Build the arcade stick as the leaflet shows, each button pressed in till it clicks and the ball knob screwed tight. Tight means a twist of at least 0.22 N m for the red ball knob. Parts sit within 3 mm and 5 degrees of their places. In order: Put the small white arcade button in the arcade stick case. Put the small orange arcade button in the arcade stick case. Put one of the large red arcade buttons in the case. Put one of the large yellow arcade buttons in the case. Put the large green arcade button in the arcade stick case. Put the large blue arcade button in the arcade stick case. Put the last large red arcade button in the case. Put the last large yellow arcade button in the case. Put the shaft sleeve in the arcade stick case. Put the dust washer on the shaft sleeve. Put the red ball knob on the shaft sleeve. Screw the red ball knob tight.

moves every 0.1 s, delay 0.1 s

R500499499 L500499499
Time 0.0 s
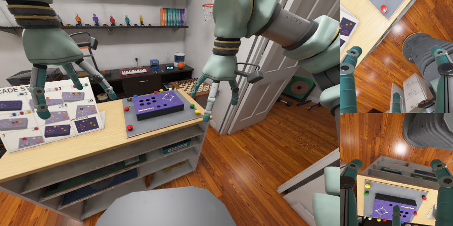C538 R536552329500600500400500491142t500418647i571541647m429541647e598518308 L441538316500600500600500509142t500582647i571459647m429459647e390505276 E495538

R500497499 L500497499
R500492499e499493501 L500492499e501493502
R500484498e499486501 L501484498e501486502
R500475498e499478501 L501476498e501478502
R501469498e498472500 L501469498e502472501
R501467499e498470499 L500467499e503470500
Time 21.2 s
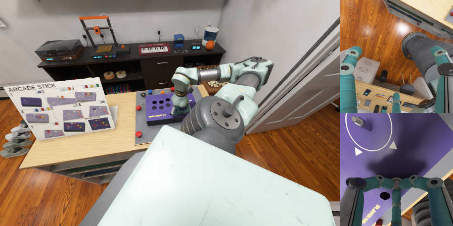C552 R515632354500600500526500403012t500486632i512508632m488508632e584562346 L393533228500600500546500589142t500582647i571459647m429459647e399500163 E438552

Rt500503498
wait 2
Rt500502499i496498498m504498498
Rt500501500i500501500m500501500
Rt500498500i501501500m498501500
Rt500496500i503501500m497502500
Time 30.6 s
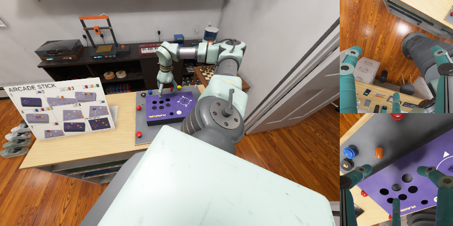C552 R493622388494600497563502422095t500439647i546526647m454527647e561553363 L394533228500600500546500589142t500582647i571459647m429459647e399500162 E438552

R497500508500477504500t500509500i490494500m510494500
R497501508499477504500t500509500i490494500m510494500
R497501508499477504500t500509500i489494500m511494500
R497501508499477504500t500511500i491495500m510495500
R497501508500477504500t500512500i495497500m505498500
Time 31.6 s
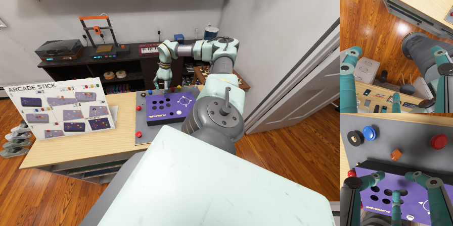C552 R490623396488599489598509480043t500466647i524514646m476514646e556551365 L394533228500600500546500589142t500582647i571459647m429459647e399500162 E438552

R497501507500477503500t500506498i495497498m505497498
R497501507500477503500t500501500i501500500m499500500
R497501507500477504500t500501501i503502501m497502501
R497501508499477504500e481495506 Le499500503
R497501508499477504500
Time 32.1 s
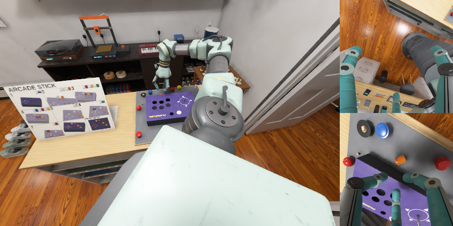C552 R489625399488598483598514514037t500471646i522512646m478513646e551551367 L394533228500600500546500589142t500582647i571459647m429459647e400500162 E438552

R496500509500476504500
R497500508500476504500
R497500508500476503500
R497500507499477503500
R496501507499477503500
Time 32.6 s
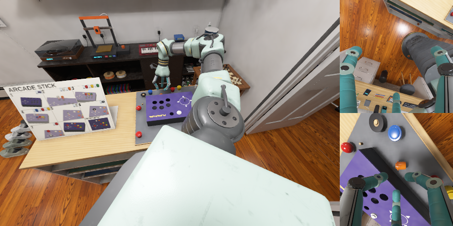C552 R487626403489597478587520546040t500472647i524514646m476514646e543550369 L394533228500600500546500589142t500582647i571459647m429459647e399500162 E438552

R496501507499477504500
R496501508500477504500
R497501507500478503500
R498500504500485502500
R499499501500492501500
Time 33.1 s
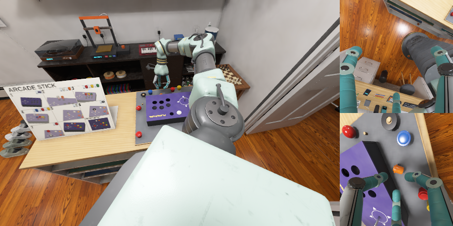C552 R486627407492596474566525571040t500472647i524514646m476514646e534550370 L394533228500600500546500589142t500582647i571459647m429459647e400500162 E438552

hold
hold
hold
R501506496
R500515494
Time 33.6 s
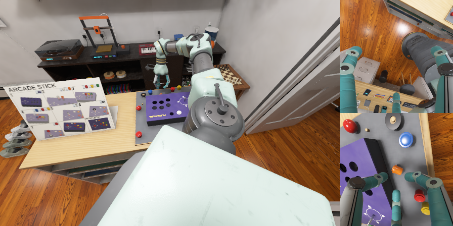C552 R485627408493596473560525576040t500472647i524514646m476514646e532550371 L394533228500600500546500589142t500582647i571459647m429459647e400500162 E438552

R499522492
R498525491
R498523491
R499520492
R499516493
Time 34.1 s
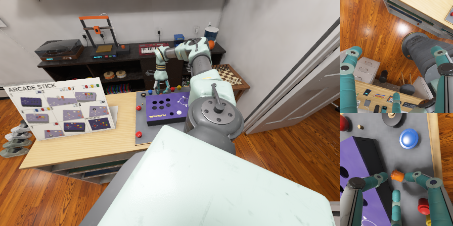C552 R485637405494596473560525576040t500472647i524514646m476514646e532553370 L394533228500600500546500589142t500582647i571459647m429459647e400500162 E438552

R500513494
R500510495
R500507496
R500504497
hold
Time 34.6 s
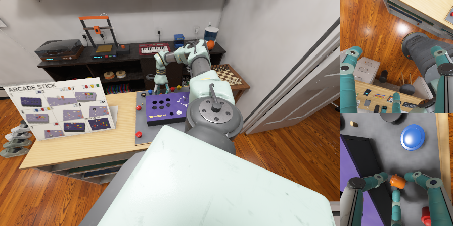C552 R485642403493596473560525576040t500472647i524514646m476514646e531556370 L394533228500600500546500589142t500582647i571459647m429459647e400500162 E438552

hold
Rt500504500i497498500m503498500
Rt500505500i496498500
Rt500505500i496498500m504498500
Rt500505500i496498500m504498500
Rt500505500i496498500m504498500
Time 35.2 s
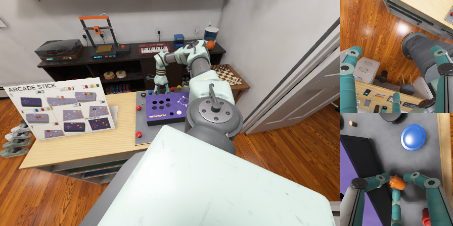C552 R485643403493596473560525576032t500476647i521512646m479512646e531556370 L394533228500600500546500589142t500582647i571459647m429459647e400500162 E438552

Rt500505500i496498500m504498500
Rt500501500i500499500m500499500
Rt500503498i496497498m504497498
Rt500506497i492495496m509495496
Rt500508496i489495495m512494494
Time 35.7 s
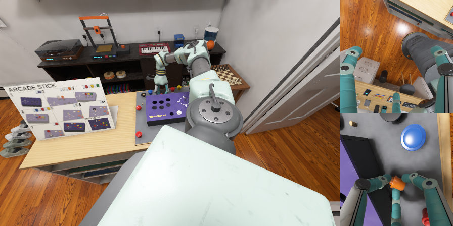C552 R485643403493596473560525576025t500480647i518510646m481511647e531556371 L394533228500600500546500589142t500582647i571459647m429459647e400500162 E438552

hold
hold
R500497501500505500500
R500497503500509500500i490497496
R500497505500512500500
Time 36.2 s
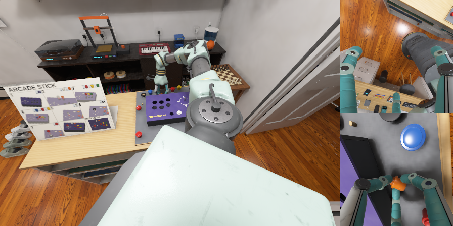C552 R485643403493596473561525575022t500482645i517509646m482510646e531556371 L394533228500600500546500589142t500582647i571459647m429459647e400500162 E438552

R500497505500513500500
R500497505501513500500
R500498505501514500500
R500499504500513500500
R500499504500513500500t500504499i492498497m508496497
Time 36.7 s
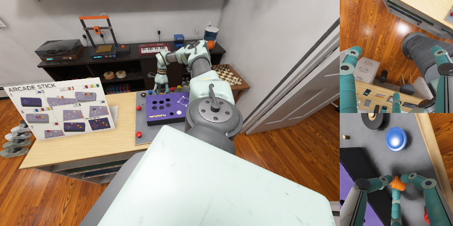C552 R484643406488596475574525562022t500483645i517509646m482510646e532557370 L394533228500600500546500589142t500582647i571459647m429459647e400500162 E438552

R500499503500509500500t500501499i497499499m503499499
Rt500499500i501500500m499500500
Rt500498500i502501500m498501500
Rt500497500i503502500m498502500
Rt500496500i504502500m497502500
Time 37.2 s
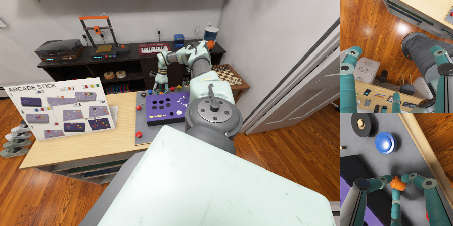C552 R484643408486596476581525553024t500481646i518509646m481510646e532557370 L394533228500600500546500589142t500582647i571459647m429459647e400500162 E438552

Rt500493500i505504500m495503500
Rt500493501i505503501
hold
hold
R501498498501500500500t500499500i501501500
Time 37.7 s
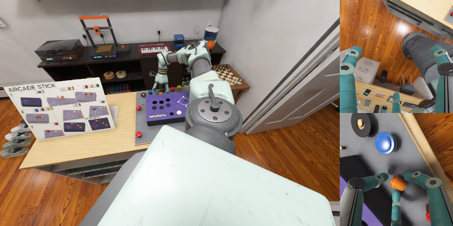C552 R484643408486596477581525553040t500472646i524514647m475514646e532557370 L394533228500600500546500589142t500582647i571459647m429459647e400500162 E438552

R500498497505497498500t500499500
R500499497509494496500
R500499496512492494500
R500499496514491493500e502489501
R500499496514491492500e502490499
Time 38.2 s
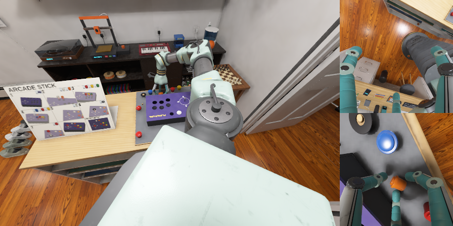C552 R484643407491599485578516560041t500471646i525514647m475514646e534556370 L394533228500600500546500589142t500582647i571459647m429459647e400500162 E438552

R499498496514491493500
R499498497510493495500
hold
hold
hold
